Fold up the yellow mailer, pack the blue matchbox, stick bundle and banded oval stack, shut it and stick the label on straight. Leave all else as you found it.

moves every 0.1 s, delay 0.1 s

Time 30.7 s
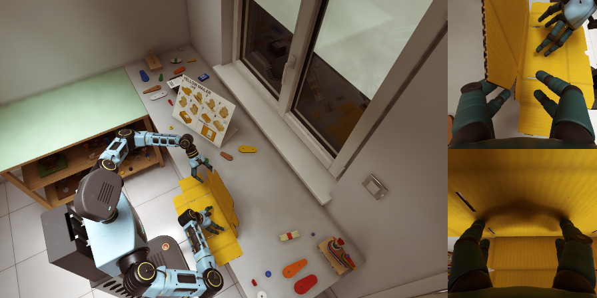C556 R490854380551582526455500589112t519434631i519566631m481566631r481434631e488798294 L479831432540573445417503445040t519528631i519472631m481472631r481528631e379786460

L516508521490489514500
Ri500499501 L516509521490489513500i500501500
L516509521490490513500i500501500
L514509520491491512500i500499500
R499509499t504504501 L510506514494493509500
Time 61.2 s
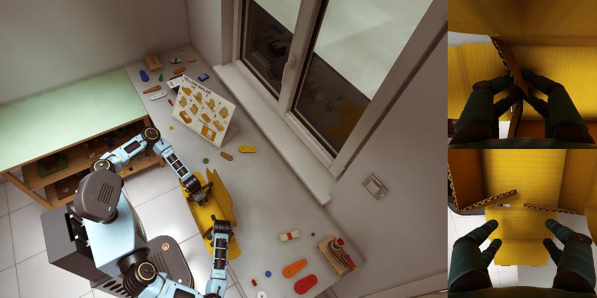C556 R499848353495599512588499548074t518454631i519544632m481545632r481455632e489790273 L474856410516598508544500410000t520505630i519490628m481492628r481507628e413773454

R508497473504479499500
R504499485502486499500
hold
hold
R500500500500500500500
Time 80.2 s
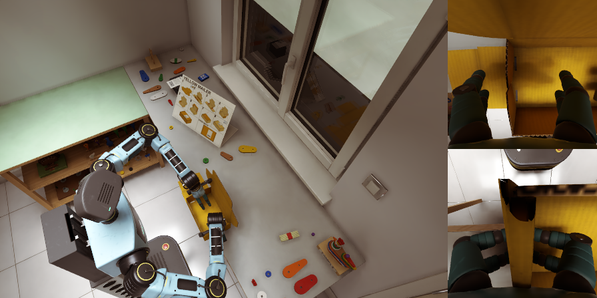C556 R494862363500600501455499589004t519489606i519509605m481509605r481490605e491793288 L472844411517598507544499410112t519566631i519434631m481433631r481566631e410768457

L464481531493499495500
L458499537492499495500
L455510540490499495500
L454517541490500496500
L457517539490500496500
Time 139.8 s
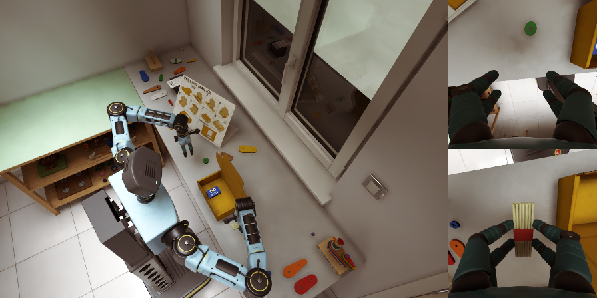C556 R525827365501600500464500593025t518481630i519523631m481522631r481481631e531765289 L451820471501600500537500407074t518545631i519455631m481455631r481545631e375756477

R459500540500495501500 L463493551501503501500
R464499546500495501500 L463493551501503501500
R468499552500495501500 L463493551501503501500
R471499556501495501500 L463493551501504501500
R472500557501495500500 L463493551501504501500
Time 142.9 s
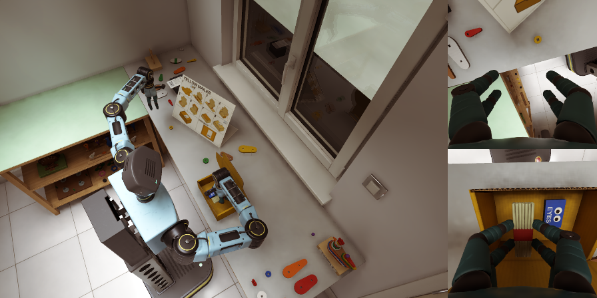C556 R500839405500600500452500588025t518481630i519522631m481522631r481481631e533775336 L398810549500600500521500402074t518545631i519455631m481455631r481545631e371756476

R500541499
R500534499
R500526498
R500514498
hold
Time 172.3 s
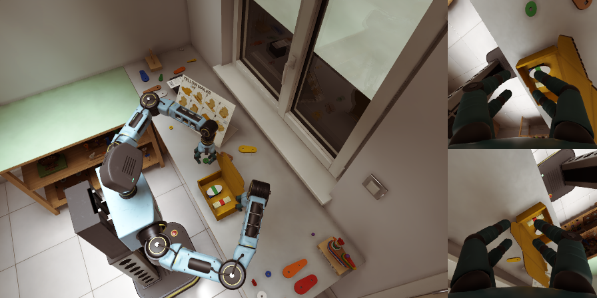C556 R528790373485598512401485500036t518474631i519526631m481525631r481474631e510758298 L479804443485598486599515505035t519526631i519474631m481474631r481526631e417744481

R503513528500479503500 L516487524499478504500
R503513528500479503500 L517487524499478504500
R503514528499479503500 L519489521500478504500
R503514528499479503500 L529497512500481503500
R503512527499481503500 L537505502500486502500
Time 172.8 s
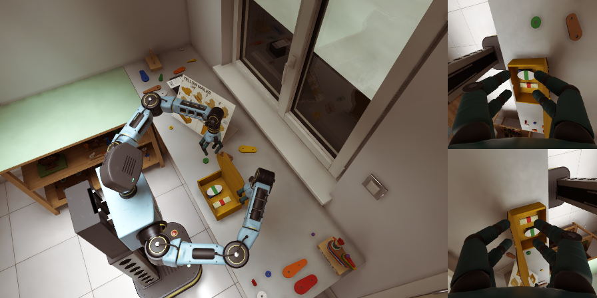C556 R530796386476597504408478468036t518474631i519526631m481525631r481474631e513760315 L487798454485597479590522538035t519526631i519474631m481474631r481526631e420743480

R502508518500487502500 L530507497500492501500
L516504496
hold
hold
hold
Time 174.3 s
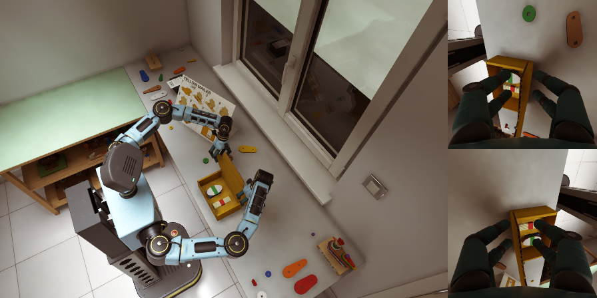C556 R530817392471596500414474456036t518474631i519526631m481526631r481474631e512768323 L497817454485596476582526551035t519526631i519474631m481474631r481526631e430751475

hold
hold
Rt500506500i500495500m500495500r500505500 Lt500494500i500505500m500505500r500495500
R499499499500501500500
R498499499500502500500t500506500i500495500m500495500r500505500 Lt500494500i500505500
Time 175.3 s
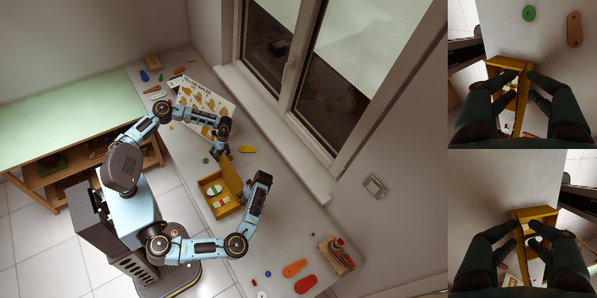C556 R529818392472596501412474459015t518485632i519517631m481516631r481483631e512768322 L497818454485596476582525551014t519514631i519483631m481482631r481518631e430751475

R495499498499512501500t500506500i500495500m500495500r500505500 L496500498499491501500t500494499i500505500r500496500
R494499498500514501500t500506499i500495500m500495500r500505500 L496500498499489501500t500494499i500505500m500505500r500496500
R493499498500519502500t500501499i500495500m500499500r500505500 L495499496499483501500t500497500i500505500m500505500r500496500
R492499499500525502500i500495500r500505500 L494499494499476501500t500501500i500505500m500499500r500496500
R490499499500530503500i500495500r500505500 L493499492498471502500t500501500i500505500m500499500r500496500
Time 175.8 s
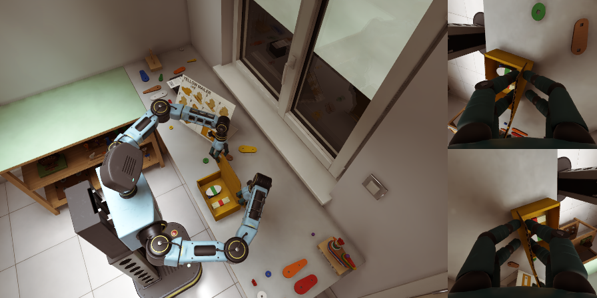C556 R527817391471595507406473480004t519490632i519510631m481513632r481490631e512769318 L496818453489596473571527566002t519508632i519490631m481487632r481512631e427751477

R489499499500532503500i500495500m500499499r500505500 L493499491497468502500i500505500r500496500
R489499500500533503500t500507498i500493497m500489496r500507497 L494500490497467502500t500498499r500496500
R489500501500534503500t500513495i500486492m500479491r500515492e498502481 L495500490497466501500i500500499m500502499r500496500
R489500502501534504500t500518491i500480487m500473486r500520487e498500482 L495500490496466501500t500493497i500506497m500508497r500496498
R489499503502534504500m500477487r500518488 L496499490496466501500t500487495i500514493m500517493r500488494
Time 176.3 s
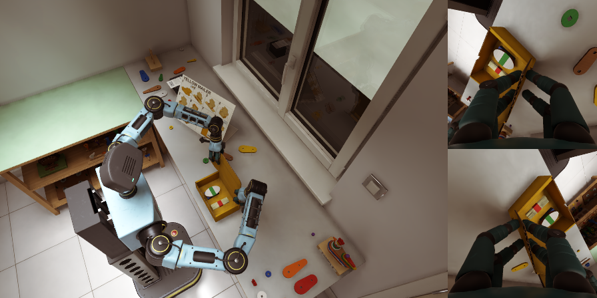C556 R523817392474594521409469528000t519490631i519505630m481511631r481497630e511771309 L494818449502594467530531590002t519512632i519494631m481484632r481507631e420750481

R489499504502534504500m500478488 L497499489495466500500t500482491i500522487m500524488r500481488
R490499505503534504500t500515493i500480487 L499499489495466500500t500482491i500523486r500482489e485493505
R491500506503534504500i500479487m500479489 L500499489496466499500m500519490
R491500507503533503500 L501499488496466499500m500518491
R491500508503533503500 L502499488496466499500
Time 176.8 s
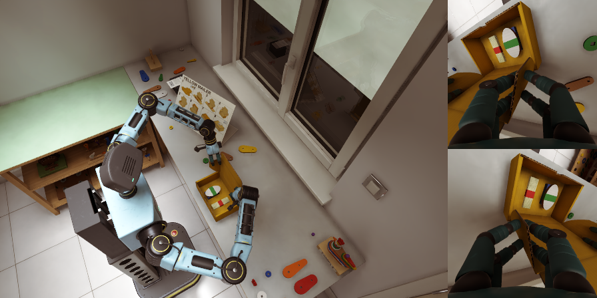C556 R520817394485592535437464569000t519491630i519506630m481509630r481495629e510772301 L493818445520593468480536591000t519509631i519495631m481490630r481504629e412747484

R491499508504531502500 L502499488496469499500
R493499507503522502500 L502499491497479498500
R495499504502508501500t499514493m500482490r500520489 L501499495498491499500
R499500500500490500500 L500499501500508500500t500484492i500524485m500515492
R502500496499476499500 L499500505502523501500
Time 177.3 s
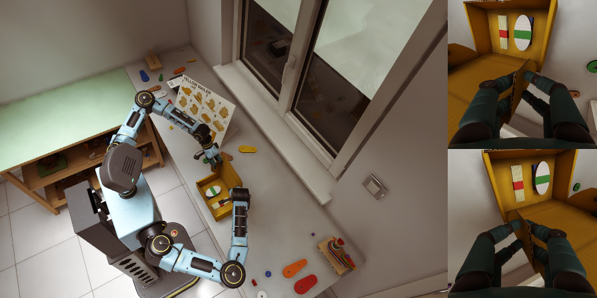C556 R518817396496591541465460585000t519492630i519506630m481508630r481494629e509772298 L494817442531591473452540578000t518509631i519494631m481492629r481505629e409744485

R504500494498468498500 L499500507503532501500
R506500494497465498500 L498500508503535501500
R506499494497464497500e505495517 L499499509504535500500
R507499494497464496500 L499499509504535500500i500525485r500480489
R507499494498464496500 L500499509505535500500
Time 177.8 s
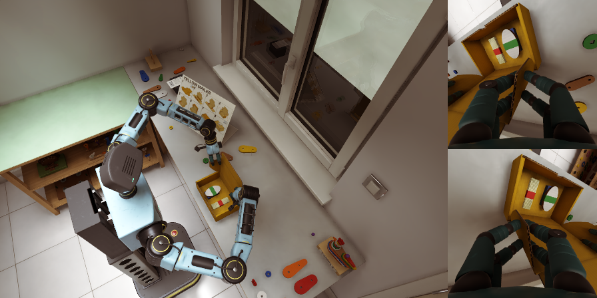C556 R520817393481593531428465560000t519492630i519506630m481509630r481495629e510772302 L493817446515593467493535594000t518508630i519495631m481491630r481504629e412748484

R508499495498466496500 L500499509505533500500
R505499496498477497500 L500499506504523500500
R502499498499489498500 L499499503m500518492r500483490
R500499498t500513494i500478486m500479489
L498499501500501500500
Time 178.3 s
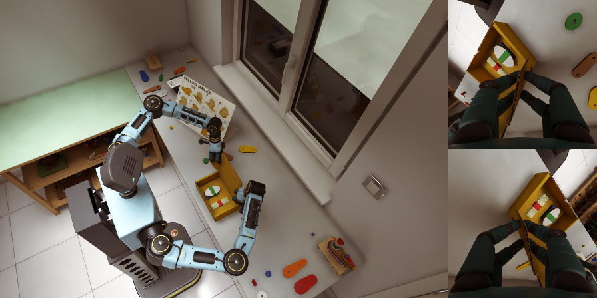C556 R523817392475595521410470531000t518492630i519505630m481510631r481497629e511771308 L494818448503595468527530592000t518508630i519495631m481489630r481503628e418749482

hold
hold
hold
R499499499500500500500 L499499499500500500500
hold
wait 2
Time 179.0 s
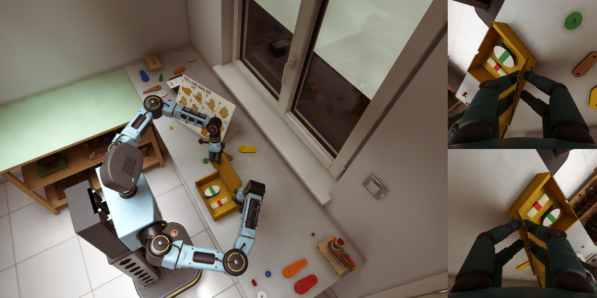C556 R523817392475595521410470530000t519491630i519505630m481510631r481497629e511771308 L494817448502595468528530591000t518508630i519495631m481489630r481503629e418749482

R500499499500500499500t500512495i500481489m500482491r500515492 L499500501501500500500t501487494i500522487m500516493r500485491
R500499499500499499500t500505498i500492496m500492497r500507497 L498499501501501500500t500494498i500509496m500507498r500494497
R501499499499498499500t500499500i500501500m500501500r500499500 L498498501501502500500t500501500i500499500m500499500r500501500
R501499498499497499500t500497500i500503500m500503500r500497500 L498496501501502499500t500503500i500497500m500497500r500503500
R501499499500496499500t500495500i500504500m500504500r500495500 L499487502501503499500t500504500i500496500m500496500r500505500
R500499499500495499500t500485500i500517500m500513499r500482501 L500478501501503500500t500515500i500482499m500486500r500517501
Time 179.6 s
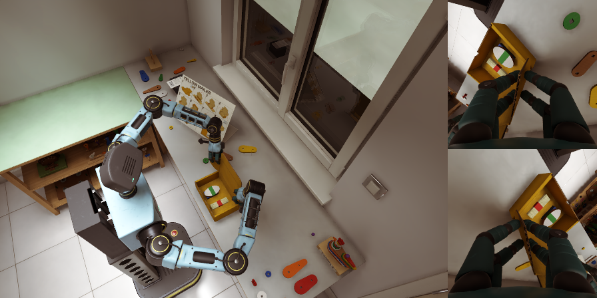C556 R523817392476595519409471528002t519489630i519508630m481513631r481495629e511770308 L493817449502595469530529591002t518510631i519492631m481487631r481505629e418749482

R500499499500495499500t500484500i500520500m500517499r500479501 L500470501501504500500m500486500r500518502
R501500499500494499500t500488500m500512500r500483501 L500466500500504500500m500492500
R501500499500495499500i500509500r500490500 L502461498501506500500i500494500r500508501
R500499499500496499500r500495501 L503457495501507500500
R500499499500497499500 L507452490503509499500
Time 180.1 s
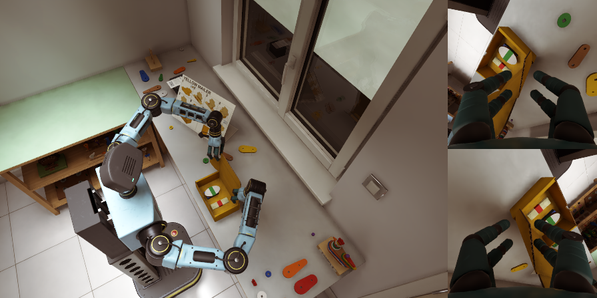C556 R524817391476595517406472521038t519473630i519527631m481528631r481474630e512770309 L494804449501595470536528589033t518525631i519475631m481475631r481523631e418744481

L509450486504511499500
L512455481506514498500r500501500
Rt500499501 L514465479507516498500
L517478476507517497500
L518489475508518497500
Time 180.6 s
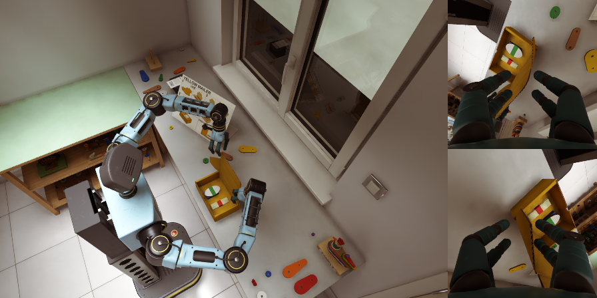C556 R524817391476596517405473518040t519472631i519528631m481528631r481472631e512770310 L498784443498597477552521583034t518525631i519475631m481475631r481524631e425736474

L519496473508519497500
L519498473508520497500
L518499473508520497500
L518499474508520496500
L518499474509520496500
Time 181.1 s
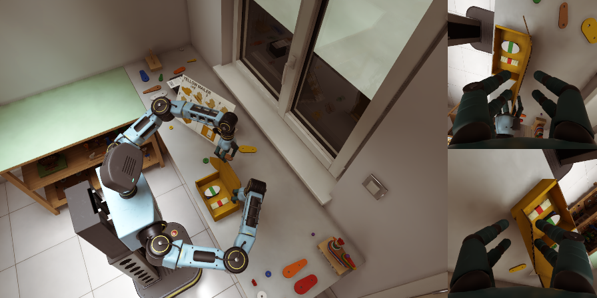C556 R524817391476596517405473518040t519471631i519528631m481528631r481472631e512770310 L507782432497599490575509565034t518525631i519475631m481475631r481525631e437733463

L517499475508519496500
L511499482506513497500
hold
hold
hold
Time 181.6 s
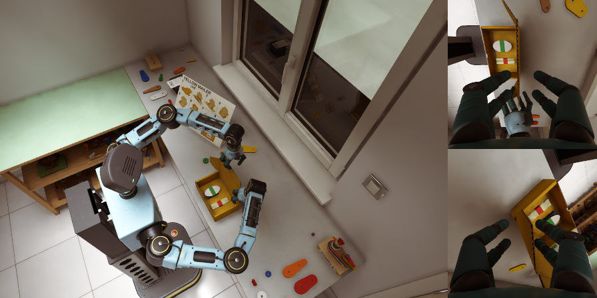C556 R524817391476596517405473518040t519471631i519528631m481528631r481472631e512770310 L514781423500600501589500546034t518525631i519475631m481475631r481525631e443733453

hold
L499500500
R498499500
hold
R498499501
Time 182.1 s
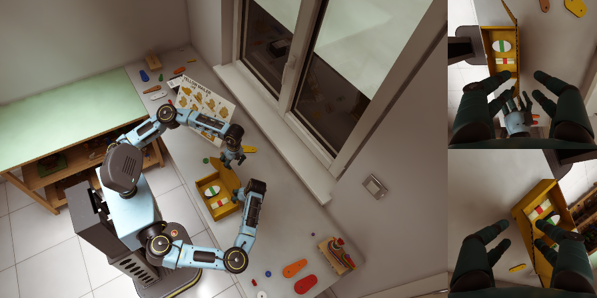C556 R524817391476596517405473518040t519471631i519528631m481528631r481472631e512770310 L514781423500600501589500546034t518525631i519475631m481475631r481525631e443733453

hold
hold
hold
L493507499t500495500i500505500m500505500r500496500e498499503
L488516497500499500500
L488525497t500495500i500505500m500505500r500496500
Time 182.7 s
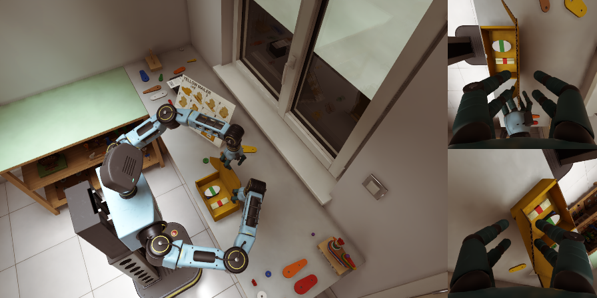C556 R524817391476596517405473518040t519471631i519528631m481528631r481472631e512770310 L514782423500600501589500546033t518524631i519476631m481476631r481524631e443732453

L492528499t500495500i500505500m500505500r500496500
L496523500500500499500t500495500i500505500m500505500r500496500
L497514500501500498500t500495500i500505500m500505500r500496500
L498505499501500496500t500495500i500505500m500505500r500496500
L498500499502500496500t500495500i500505500m500505500r500496500
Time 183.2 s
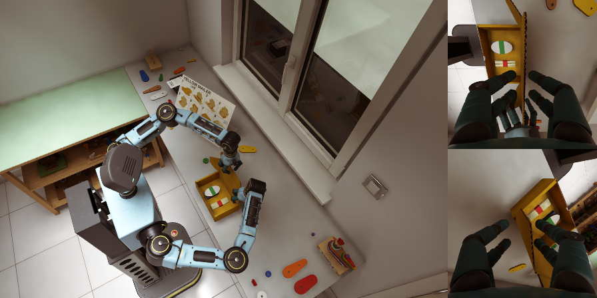C556 R524817391476596517405473518040t519471631i519528631m481528631r481472631e512770310 L511792422501600501588498547017t518516631i519483631m481483631r481518631e442735457

L498499500502500496500t500495500i500505500m500505500r500496500
R498500499500499499500 L498499500502500496500t500495500i500505500m500505500r500496500
R495500495500496496500 L498500500502500496500t500495500i500505500m500505500r500496500
R492501491500493493500 L498500500502500496500t500495500i500505500m500505500r500496500
R489501486501490489500 L498499500502500496500t500495500i500505500m500505500r500501500
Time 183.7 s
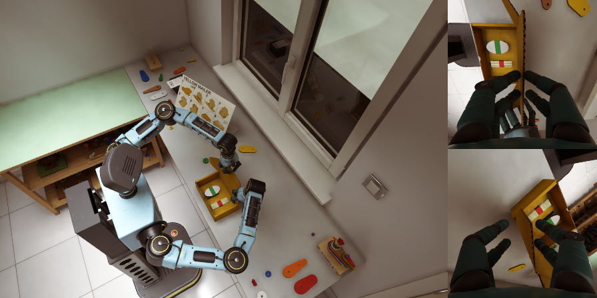C556 R523817391477596517405474517040t519471631i519528631m481528631r481472631e512770309 L511793422508600504588491547002t518509631i519490631m481490631r481513631e440733458

R487502483502487487500 L498499500502500496500t500496498i500506497m500506497r500495498
R485502483502484488500 Lt500488493i500518490m500518490r500483492
R485503485501482491500 Lt500481488i500528482m500528482r500473484
R484503488501481494500 Lt500479487i500530480m500528481r500472483
R484503490502480496500 Lr500474483
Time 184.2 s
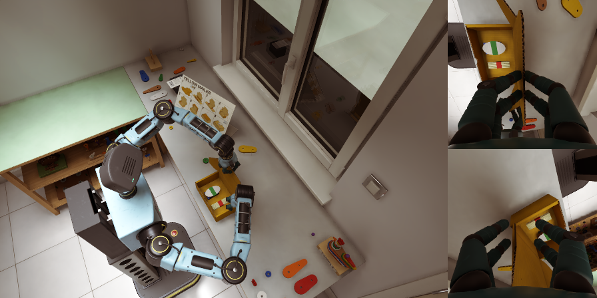C556 R518818384491598516400491496040t519471631i519528631m481528631r481472631e510770300 L511793422512599507588486546000t518506630i519493630m481494630r481508629e439732459

R484503494502479497500
R485504499503479497500
R486505506504479498500
R487506510504480498500r500502499
R491504509503486499500
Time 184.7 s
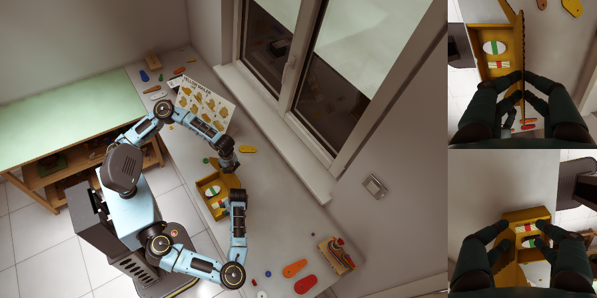C556 R512820382492598517407498465040t519471631i519528631m481528631r481471631e509771297 L511793422512599506588486546000t518506630i519493630m481494630r481507629e439733459

hold
hold
Rr500502500
hold
R499502501e501497502
R500515503498499499500
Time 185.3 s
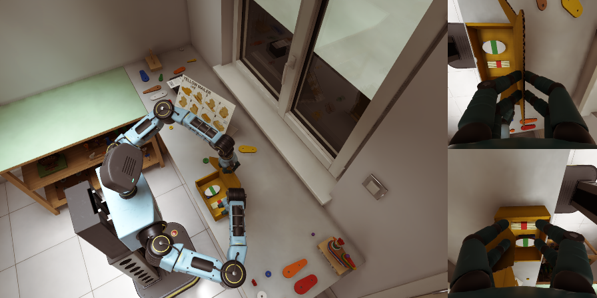C556 R510822384490598519411500453040t519471631i519528631m481528631r481471631e509771298 L511793422512599507588487546000t518506630i519493630m481494630r481507629e439733459

R502529505497498498500r500502500
R503537506496498498500
R502537505496498498500 L499500500500500499500
R501530504497499497500 L499500500502499496500
R500524502497500497500 L498500501504499492500
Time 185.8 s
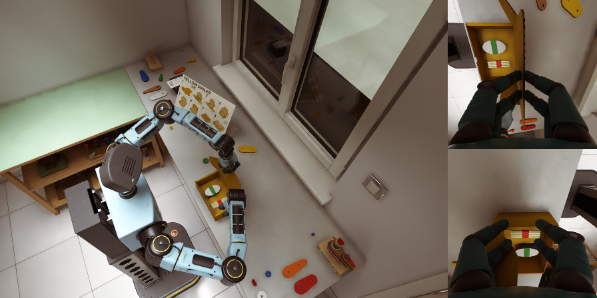C556 R512833386491599514413499452040t519471631i519528631m481528631r481474631e509775302 L511793422512599507588486546000t518506630i519494630m481494630r481507629e439732459

R499518501497500497500r500499500 L498501501507498487500
R498515501497500498500r500498500 L497502502509498483500
R499511500r500498501 L496504501510498481500
R499511500498500499500 L495506500511499480500
Rr500498502 L493509497511499480500i500527482m500527482r500474484
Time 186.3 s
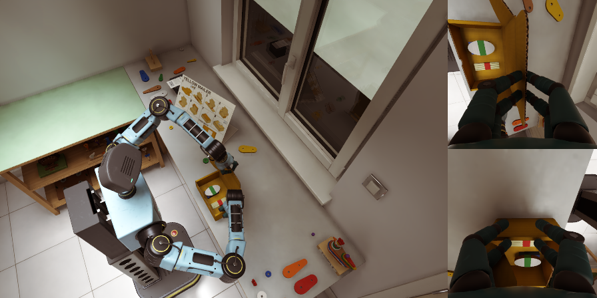C556 R512839387494599511413500452040t519471631i519528631m481527630r481473630e509777305 L510793423531593517582464545000t518507630i519494630m481494630r481508629e435728461

Rm500501502 L490514496512499480500
L489522495512499480500i500525483m500525484r500473483
Rr500497502 L490529496511499482500i500526482m500526482r500472482
L494528498507500488500
Rm500503503
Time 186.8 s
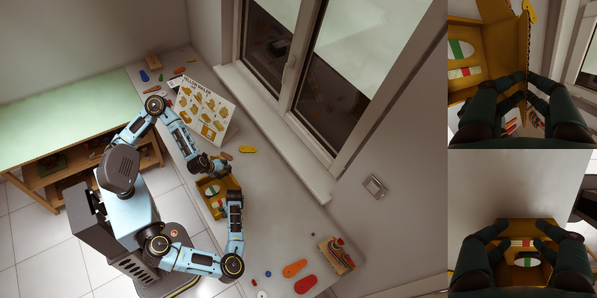C556 R511839387495599511412501452040t519471631i519528631m481526630r481472631e509777305 L506797420559574533565433536000t518508631i519496629m481496629r481509629e434724459

Rr500498502 Lt501479489i500527481m500528481r500474484
hold
Rm500503502 Lt500480489i500529480m500529480r500475485
Lt500485493i500523486m500523486r500481490
Rr500497502 L499507501t500495498i500508496m500508496r500493497e501500498
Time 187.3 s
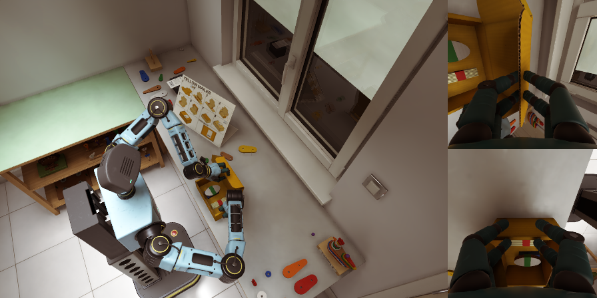C556 R511839387494599511413500452040t519471631i519528631m481527631r481473631e509777305 L505801420563570535561428533000t518507630i519494630m481494630r481507629e436725458

Rr500496502 L497510499t500501500i500499500m500499500r500501500e502500498
R500511500m500504503 L495512498t500503500i500497500m500497500r500503500
L494512498t500505500i500496499m500496499r500505500
Rm500504502 L493514498499499502500t500518501i500481500m500481500r500520502
Rr500495502 L493515497498499503500t500522500i500480500m500480500r500524501
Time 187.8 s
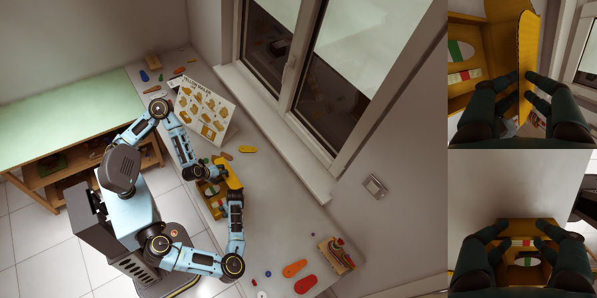C556 R512839387494599511413500452040t519471631i519528631m481527631r481473631e509777305 L503804419562570535561429534006t518513630i519490630m481490630r481512629e437725457

L493516497498500504500t500520500i500485501m500485501r500524501
Rr500494501 L493517497498500505500t500513499r500518499
L494517498498500505500r500511500
Rm500504502r500493501 L495518499497500505500t500495500i500508499m500508499r500492500
L497518500497500505500t500490500i500509498m500509498r500485500
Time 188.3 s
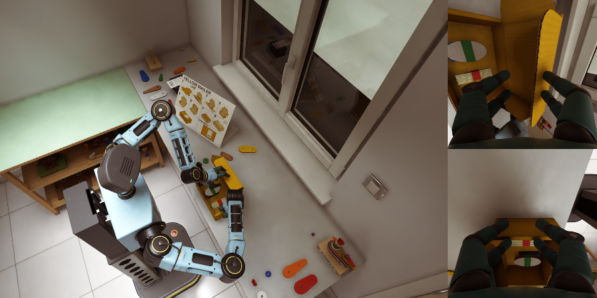C556 R512839387494599511413500452040t519471631i519528631m481527631r481473631e509777305 L499810417559574533565433536050t518539630i519473631m481473631r481541630e438728457

Rm500505502 L498517500497500505500t500489500r500484499
L500516501498500505500t500492500r500488499
Rm500506502 L502515502498500505500t500492500i500503499m500503499r500488499
Rr500493502 L504514503498499505500t500492500i500503499m500503499r500489499e503505500
L502510502497499505500t500499501i500490502m500490502r500502501e501503501
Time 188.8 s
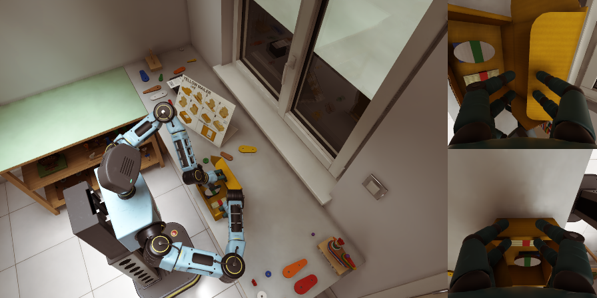C556 R512839387494599511413500452040t519471631i519528631m481527631r481473631e509777305 L499816417554578530569438538029t518527630i519482629m481482629r481524630e440732457

L490493496496500507500e493493504
Rr500492501 L477472489494500510500t500504502e484483508
Rr500491501 L473455487492500513500t501503501m500496501e477477512
L476450493491501514500t501502501
Rm500506502 L478459512491503512500
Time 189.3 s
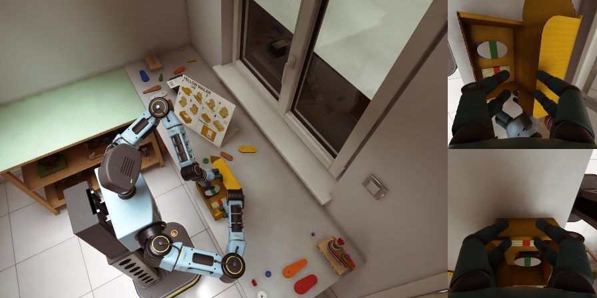C556 R512839387494599511413500451040t519471631i519528631m481528631r481473631e509777305 L493810414545586525575448542040t518529632i519472631m481472631r481527631e436727459

Rr500491502 L478473531490505509500
Rm500507502 L477487549490507507500t500499499
Rr500490502 L476495558489507505500
L475500562489508504500
Rm500507502 L475501562489508504500
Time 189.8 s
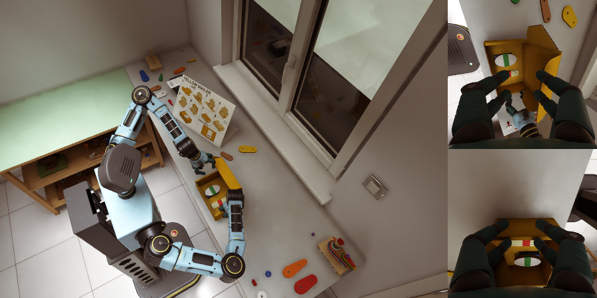C556 R512839387494599511413500451040t519471631i519528631m481527631r481473631e509777305 L481798429534594506584466542040t519528631i519472631m481472631r481527631e414729477

Rr500489502 L477502561489508504500e433531522
L482504560490508504500
Rm500508502 L492508556490509504500
Rr500489502 L504513552491510504500
Rr500488502 L520519545491511504500
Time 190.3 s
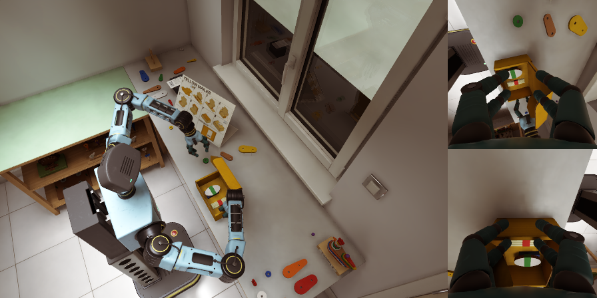C556 R512839387494599511413500452040t519471631i519528631m481527631r481473631e509777305 L474800455529595486591478534040t519528631i519472631m481472631r481527631e387743488

L533524540491511504500
L542528536492512503500
Rm500509502 L545528532493511502500
L533520521495508501500
Rr500487502
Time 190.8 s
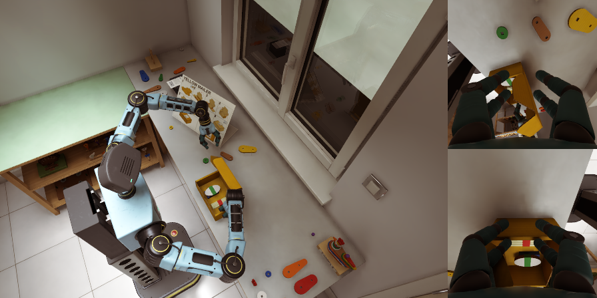C556 R512839387494599511413500451040t519471631i519528631m481528631r481473631e509777305 L489810472519593468597487520040t519528631i519472631m481472631r481527631e401748488

L505503502
Rr500486502
Rr500485502
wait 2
Rr500485502 L501501500
L502501500
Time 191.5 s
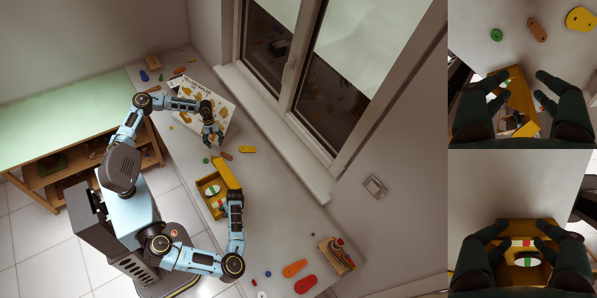C556 R512839387494599511413500451040t519471631i519528631m481528631r481473631e509777305 L491812473519593467597487518040t519528631i519472631m481472631r481527631e406749487

Rm500509503r500484502
hold
Rm500510503
Rr500484502
Rr500484502
L506502498t499503500i500497500m500497500r500504501e506498498
L517506493501502498500e517498495
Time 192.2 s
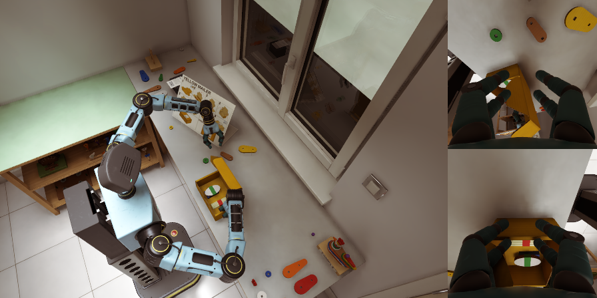C556 R512839387494599511413500451040t519471631i519528631m481527631r481473631e509777305 L491812473519593467597487518040t519528631i519472631m481472631r481527631e406749486

Rm500511502r500483501 L526509489501503497500r500503500
L529510487501503496500t500501500
L522509484501502496500
L509505481502501495500
Rm500511502 L495501477503500493500
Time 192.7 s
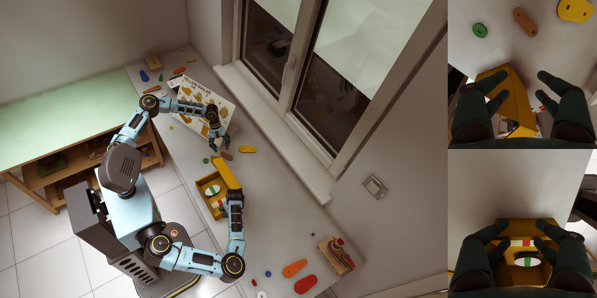C556 R512839387494599511413500451040t519471631i519528631m481527631r481471631e509777305 L500815469520592467598484515045t518531631i519469631m481470631r481531631e415750484

L484499475504499492500
Rr500485502 L481498473505498491500
L484497470506497490500
Rm500512502r500486502 L490497469506498490500
L498498469505498490500m500499500
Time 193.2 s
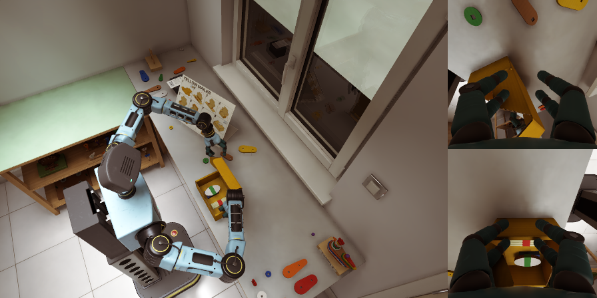C556 R512839387494599511413500451040t519471631i519528631m481527631r481471631e509777305 L496815457533591475594470515046t518531631i519469631m481470631r481531631e405747486

L496501472505498491500
R500511499498501499500 L488503476506498491500
Rr500486502 L478506479507498491500e485495502
Rr500486502 L474508481506498492500e483501503
R500512498499501500500 L473510482505498494500e482510505
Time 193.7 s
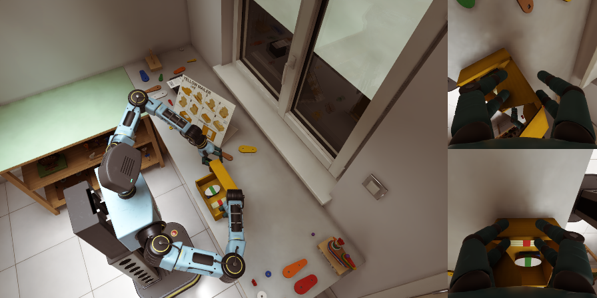C556 R512839387494599511412500452040t519471631i519528631m481528631r481471631e509777305 L491815446548587485588454514046t518531631i519469631m481469631r481531631e401744487

R500512498500501501500 L474513484503499496500m500499500e483516505
R500512498501501501500r500487502 L475515485500500500500r500497500
R500512498501501501500 L476517486497501505500
R501512498501501501500 L477519488494502511500r500494500
R501512498501501501500r500488501 L478519490492504515500
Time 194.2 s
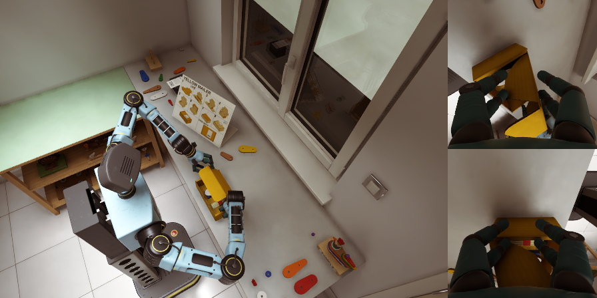C556 R512839387493599514412501452040t519471631i519528631m481528631r481471631e509777303 L480820439552585489585449514046t518531631i519469631m481468631r481535631e394749489

R500512498 L483516493492504514500m500501499r500493500
R500512498 Lm500501500r500493500
L496505499m500501500r500492500
Rr500489501 L499502500499500502500r500491499
Rm500510502r500490501
